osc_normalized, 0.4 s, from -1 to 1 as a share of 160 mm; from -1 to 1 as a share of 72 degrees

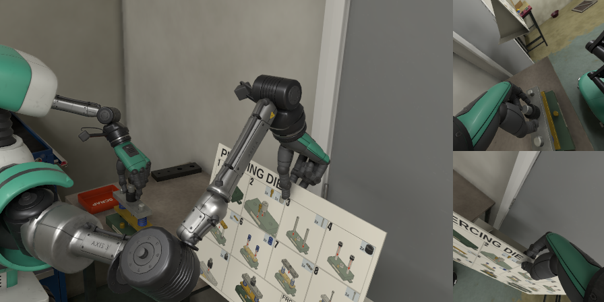R 443 -439 403, -18 -1 -98, 98 2 -18, 0, tips 16 39 124, 25 50 126, 7 51 124, -10 43 56, -22 42 51. L 416 164 130, -1 1 -100, -24 97 1, 24, tips 15 -20 124, 15 -74 126, 7 -43 73, -10 -41 64, -21 -40 57. Base. Camera -213 -1112 907, 55 73 -42, 81 -58 4

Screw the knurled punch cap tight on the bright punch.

[0.000, 0.000, 0.000, 0.000, 0.000, 0.000, 1.00, 0.000, 0.000, 0.000, 0.000, 0.000, 0.000, 0.000, 0.000, 0.000, 0.000, 0.000, 0.000, 0.000, 0.000, 0.000, 0.002, 0.001, -0.006, 0.004, -0.005, 0.519, 0.50, 0.000, 0.000, 0.000, 0.000, 0.000, 0.000, 0.000, 0.005, 0.008, 0.000, 0.006, 0.011, -0.003, -0.001, 0.012, 0.000, 0.000, 0.000]
